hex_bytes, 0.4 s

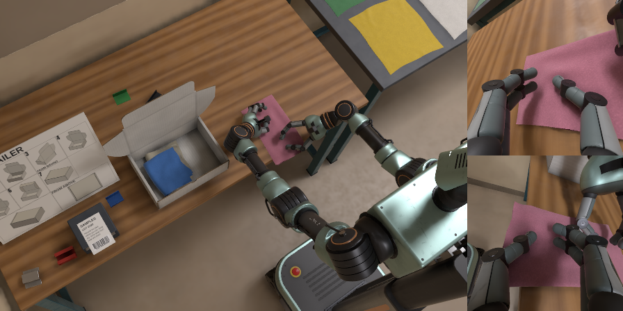R 288 1653 726, -81 53 -26, -50 -37 78, 23, tips 0 -21 145, 12 19 146, -12 19 146. L 210 1652 829, 47 56 68, 48 48 -73, 22, tips 0 20 146, 12 -19 146, -12 -19 146. Base. Camera 2476, 6 93 37, 100 -6 0

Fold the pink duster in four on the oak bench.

8047E47FF800800800CCF80080080080080080080080080080481D7F2800800800CDF800800800800800800800800800800800800
